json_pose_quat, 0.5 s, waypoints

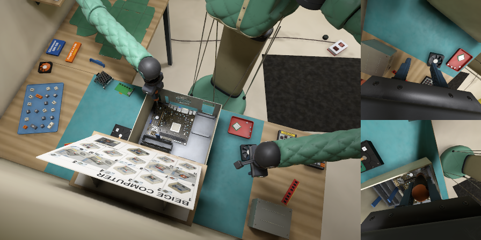R 574 -112 179, 0 -1 -100, -98 -21 0, 32. L 606 423 204, 0 0 -100, -80 -60 0, 50. Base. Camera 901 297 1138, -28 -23 -93, -60 80 -1
{"right": {"position": [0.574, -0.112, 0.179], "rotation": [0.002, 0.779, -0.627, 0.004], "gripper": 0.032}, "left": {"position": [0.606, 0.423, 0.204], "rotation": [0.002, 0.895, -0.446, 0.000], "gripper": 0.050}, "base": [0.000, 0.000, 0.000]}

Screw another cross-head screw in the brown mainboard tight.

{"right": {"position": [0.574, -0.112, 0.185], "rotation": [0.002, 0.932, -0.362, 0.005], "gripper": 0.000}, "left": {"position": [0.607, 0.423, 0.203]}}
